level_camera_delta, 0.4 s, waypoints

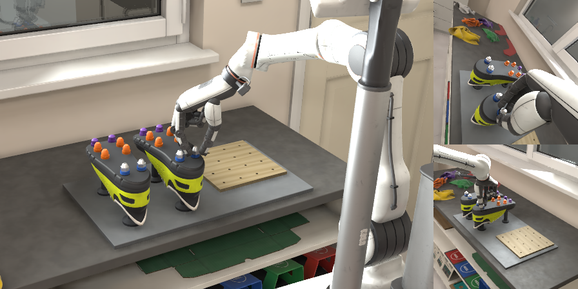R -21 797 1624, -1 100 0, -99 -1 16, 13, tips 22 50 177, 34 84 179, 9 85 178, -14 57 94, -30 56 85. Base. Camera 981, 2 44 90, 100 -4 0

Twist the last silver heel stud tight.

R500501499500539500487t503523491i498488495m499485494r500500495l501501495 B500500500
